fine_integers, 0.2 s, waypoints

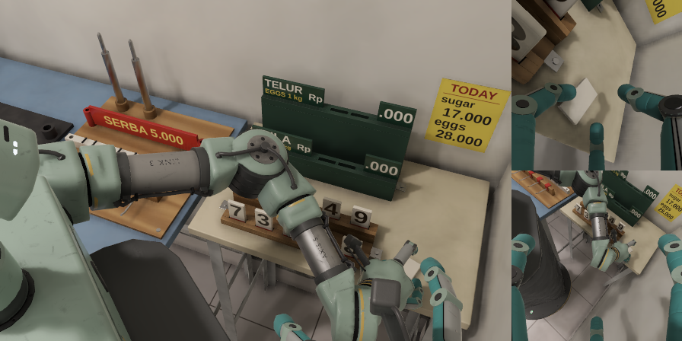R 298 -210 414, 32 68 -66, 79 -58 -21, 142, tips 0 -82 147, 71 41 147, -71 41 147. L 581 -50 52, 81 26 -53, 51 16 85, 55, tips 0 36 147, 30 -17 146, -31 -18 146. Base. Camera 131 -311 836, 33 59 -74, 84 -54 -5
29790,-21022,41417,-22467,-10036,-8436,14210,0,-8183,14668,7071,4081,14674,-7070,4080,14674,58064,-5049,5191,13809,18876,10476,5458,0,3554,14687,3050,-1725,14635,-3055,-1768,14638,0,0,0

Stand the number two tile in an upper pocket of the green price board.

29812,-21010,41412,-22476,-10044,-8436,14210,0,-8180,14669,7068,4079,14675,-7068,4078,14675,57915,-5032,3404,13844,18834,10458,5516,0,3524,14712,3084,-1733,14642,-3063,-1728,14644,-17,-2,-1
